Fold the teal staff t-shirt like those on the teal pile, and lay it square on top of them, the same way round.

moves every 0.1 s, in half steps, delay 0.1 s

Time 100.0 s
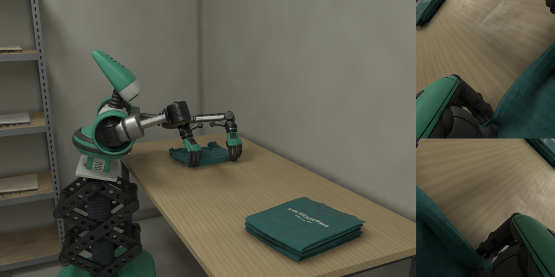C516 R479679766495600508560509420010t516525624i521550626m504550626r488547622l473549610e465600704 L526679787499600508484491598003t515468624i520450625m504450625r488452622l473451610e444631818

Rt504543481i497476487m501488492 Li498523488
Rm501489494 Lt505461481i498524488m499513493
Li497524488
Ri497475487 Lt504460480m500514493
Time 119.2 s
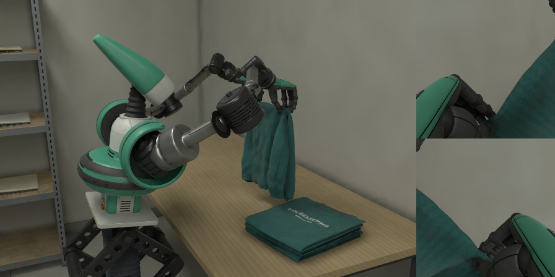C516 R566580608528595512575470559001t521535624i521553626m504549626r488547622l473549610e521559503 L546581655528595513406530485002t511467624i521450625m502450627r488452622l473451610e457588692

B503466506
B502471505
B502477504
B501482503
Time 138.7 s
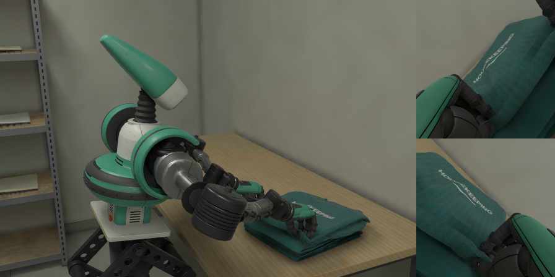C516 R567664545528594519571466562001t521535624i521553626m504549626r488547622l473549610e502600448 L539665587529594520409533476002t511467624i521450625m502449627r488452622l473451610e480626655

R491512492e484520495 L491512495e500508497
Re489516496 Le499502498
L498500497
hold
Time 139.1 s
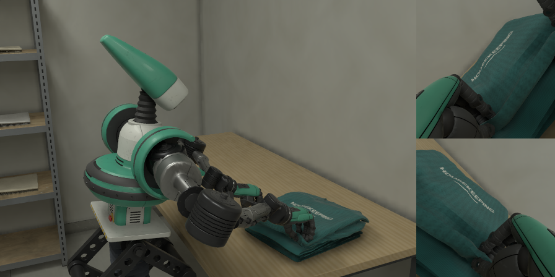C516 R566666544528594519571466562001t521535624i521553626m504549626r488547622l473549610e499602447 L538666586528594520409533476002t511467624i521450625m502449627r488452622l473451610e480627654

hold
R500500500
hold
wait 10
R499500498497500502500 L497500500498500501500
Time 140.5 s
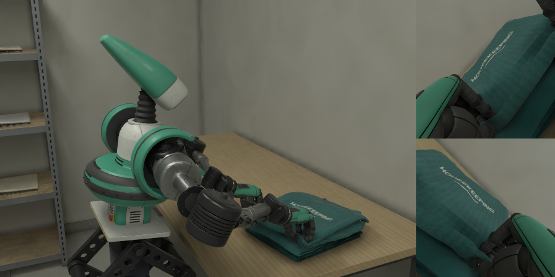C516 R566666544528594519571466562001t521535624i521553626m504549626r488547622l473549610e500602447 L538666586528594520408533476002t511467624i521450625m502449627r488452622l473451610e480627654

R496500498495500506500 L496500498497500502500
R492502496495500509500 L495502496
R492500496493500511500 L495502496498500504500
R492500496493500511500 L495502496498500504500
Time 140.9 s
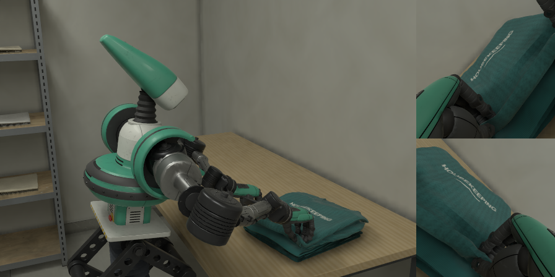C516 R565666543523596515573473563001t521535624i521553626m504549626r488547622l473549610e500602447 L537666586527595518408531476002t511467624i521450625m502449627r488452622l473451610e479627654

R493500498495500509500 L496500498498500504500
R494502499496500505500
hold
hold
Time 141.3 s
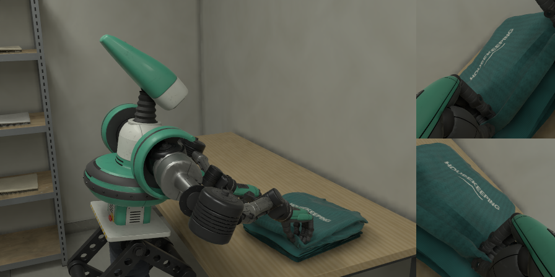C516 R564667543519597513574477564001t521535624i521553626m504548626r488547622l473549610e501601447 L536666586525595518407529476002t511467624i521451625m502449627r488452622l473451610e479627654

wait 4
Rt499530486i498479491m501493495r499505501l498504501 Lt508466485i498517492m503509494r499496501l498496501
R500498497t496507496i500501498m500511499r499514501l497514502 L499500498t505490496i500496500m501491499r499482502l497483502
R499498498498500501500t495484501i500519501m500525500r499528501l499527501 Lt504514500i500475501m501477499r499473500l498475501
R499498498t495477501i500524499m500525500r499529500l501527499 L496498498498500501500t503522501i500472500m501475500r500474499l501476499
R497498500498500501500t496475501i499521498m500517499r501517499 Lt502525501i500476498m501482498r501485498
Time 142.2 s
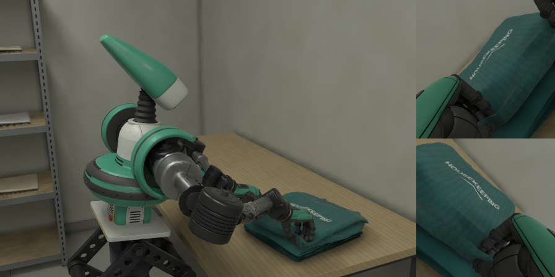C516 R563666543518598512574478564022t517528624i521564627m504566626r486568623l470570612e501601447 L536667585525595517407529476022t515471623i521436627m503433626r486431623l470431611e479628654

R498498497t499489500i500513498m500510499r501508498l502508498 L497496500498500501500t500511501i500489499m501490499r501492499l502491498
R498496497500500503500t500498500i500505500l501503499 L499496498498500501500i500497499m500496499l501495499
R496496498498500504500 L498496497497500502500t500499500
R496496498l500501500 L498496497i500501500
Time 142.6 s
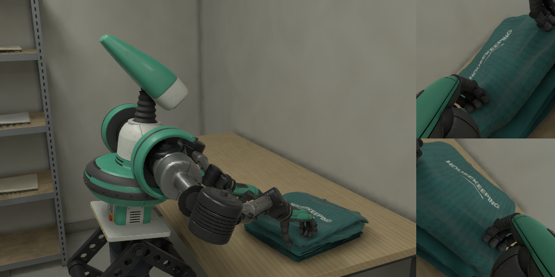C516 R563666542517598512574480564053t515512624i521581625m504580625r487580621l472582609e500601447 L536666585524596516407527475054t515488625i521419625m504419625r487419622l472418609e479628654

R496496498498500501500 L496498498500500503500
R498496497498500501500 L496498498500500503500
R499496498500500503500
R499496498500500503500 L499496498498500501500
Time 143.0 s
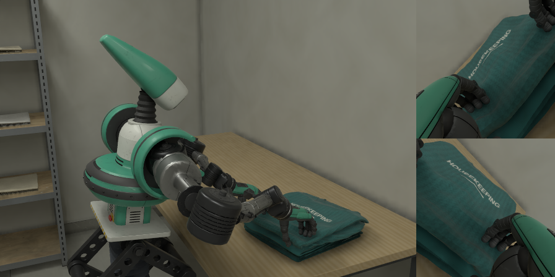C516 R562665541516598510574481564052t515513624i521581626m504580625r487581621l472583609e500601447 L535666584522596515407526475053t515487624i521420625m504419625r487419622l472418609e479628654

hold
R499498498498500501500
hold
L497498500
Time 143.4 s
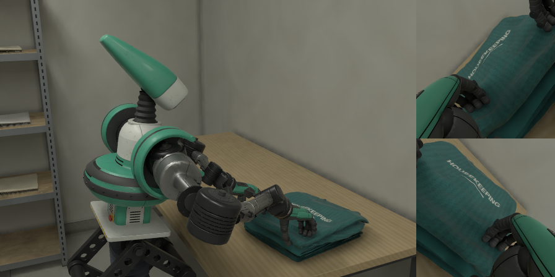C516 R562665541514599510575483564052t515513624i521581626m504580625r487581621l472583609e500601447 L535665584522596515406525475053t515487624i521420625m504419625r487419622l472418609e479628654

hold
L500500500
hold
hold
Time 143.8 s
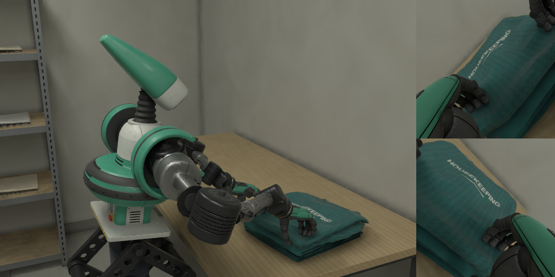C516 R562665541514599510575483564052t515513624i521581626m504580625r487581621l472583609e500601447 L535665584522596515407525475053t515487624i521420625m504419625r487419622l472418609e479628654

R500486500498500501500t500497500i500503500m500503500r500503500l500503500 L497482500495502504500t500503500i500497500m500497500r500497500l500496500
R500470497496502505500t500492500i500508500m500509500r500509500l501506500 L493464501491502505500t500508500i500491500m500492500r500492500l501494500
R502460496496502508500t500487500i500513499m500514500r500514500l501510498 L491452502488502507500t500513500i500486500m500487500r500487500l501490498e497484515
R502458496495502509500t500484500i500516499m500516500r500514500l500511496 L490450503488504507500t500516500i500484500m500484500r500484500l500489496e498482517
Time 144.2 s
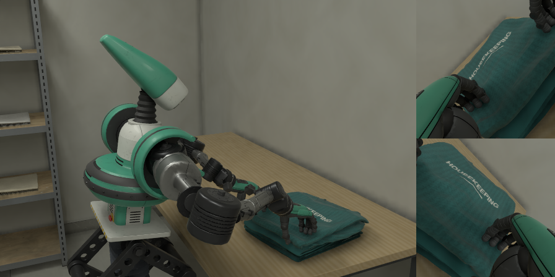C516 R562661541512599508575486564064t515508624i521586626m504586625r487587622l473589609e500601447 L534661584520597510406522475064t515492624i521414625m504414625r487413622l473412609e479626656

R504452495495500509500t500483499i500513500m500517500r500513500l499512494 L491444505490504510500t500517499i500487500m500483500r500483500l500488495e499480516
R504448495495498509500t500488498i500508500r500512500l499510495 L489440506493506511500t500512498i500492499m500488500l499489495e501480512
R504440492492496509500i500506499l499509496 L486432511494506512500i500494499e503476510
R503436490490496510500 L482428516497508515500r500498500e503474513
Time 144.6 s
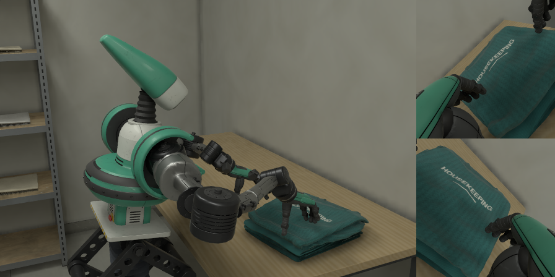C516 R563651539505600505576493565096t515489623i521603625m504605625r487605622l473599605e501600447 L531649585513599503404513477096t515512623i521398625m504395625r487394622l472397603e479622659

R503430488490494510500l499504498 L482422522498508517500e505454519
R505426486489494511500l500502499 L480418526498508517500e501422530
R505424486489492511500 L477414526496510518500e494400538
R503422488489492511500 L474412525496510518500e487390538
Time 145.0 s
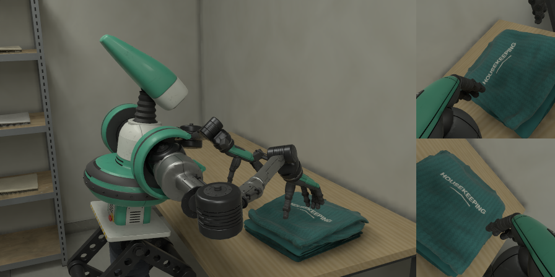C516 R563637536498600497573504568096t515488623i521605624m504606625r487607622l472604602e505597449 L527633589502600501402502482096t515512623i521394624m504394625r487393622l472396602e479608664

R500422487489494511500 L473416524498510517500e479390532
R501424489490494510500 L472416522498508514500e474404525
R503426490492494509500 L472420519500508513500e472418519
R500434490492494509500 L472428516499508511500e476438511
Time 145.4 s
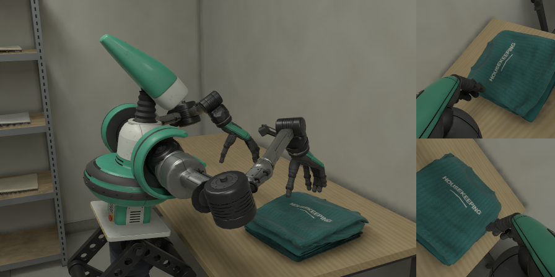C516 R563621534490599490569514571096t515488623i521605624m504606625r487607622l472605602e511592452 L521615594491600499401491489096t515512623i521394624m504394625r487393622l472396602e474588670

R500438490492496506500 L477432516499508511500e478448507
R501444492492496506500 L477440516499506511500e478452504
R501450494494496505500 L480446513499506508500e481462505
R501458494495496506500e512490509 L480454510501506507500e487472503
